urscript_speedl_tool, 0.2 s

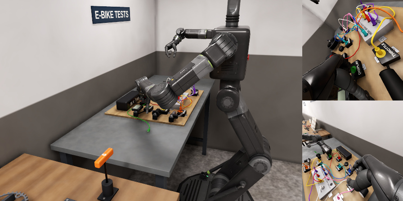R 147 307 1768, 9 82 -57, -99 0 -15, 12, tips 15 28 124, 15 66 125, 6 43 74, -10 40 66, -21 39 59. L -43 561 1369, -13 99 8, -23 5 -97, 59, tips 39 31 113, 22 -42 61, 8 -43 65, -10 -37 59, -21 -38 54. Base. Camera 1421, -1 35 94, 100 2 0

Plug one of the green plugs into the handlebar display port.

speedl(in_tool([0.002, -0.001, 0.000, 0.00, 0.00, 0.00]), a=5) # right
rq_move(222) # right
set_thumb([0.000, 0.000, 0.000]) # right
set_index([0.000, 0.000, 0.000]) # right
set_middle([0.000, 0.000, 0.000]) # right
set_ring([0.000, 0.000, 0.000]) # right
set_little([0.000, 0.000, 0.000]) # right
speedl(in_tool([-0.005, -0.001, -0.045, 0.00, 0.00, 0.00]), a=5) # left
rq_move(100) # left
set_thumb([0.000, 0.000, 0.000]) # left
set_index([0.000, 0.000, 0.000]) # left
set_middle([0.000, 0.004, 0.006]) # left
set_ring([0.000, 0.000, 0.000]) # left
set_little([0.000, 0.000, 0.000]) # left
set_base([0.000, 0.000, 0.00])
